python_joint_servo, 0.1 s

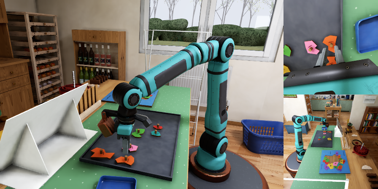R joints -47 7 103 0 70 44, 508 472 72, 0 0 -100, -5 100 0, 24. Camera 349 1089 527, 16 -93 -33, -98 -18 4
arm.servo_j([-0.814, 0.121, 1.802, -0.005, 1.214, 0.764])
arm.gripper.move(0.024)

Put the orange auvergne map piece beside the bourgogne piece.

arm.servo_j([-0.817, 0.126, 1.810, -0.002, 1.199, 0.766])
